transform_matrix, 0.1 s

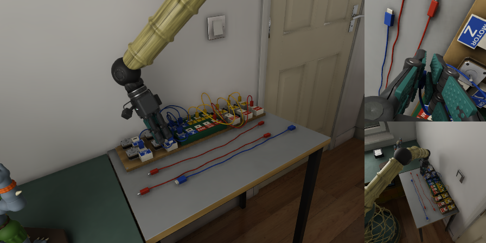R 748 134 814, -32 -20 -93, 95 -3 -32, 10. Base. Camera 182 390 1174, 76 -46 -46, -56 -82 -11
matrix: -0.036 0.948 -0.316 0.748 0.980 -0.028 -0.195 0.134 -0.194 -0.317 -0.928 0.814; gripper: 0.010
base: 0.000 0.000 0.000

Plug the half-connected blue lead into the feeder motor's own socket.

matrix: 0.026 0.987 -0.159 0.777 0.974 -0.061 -0.219 0.129 -0.226 -0.149 -0.963 0.808; gripper: 0.000
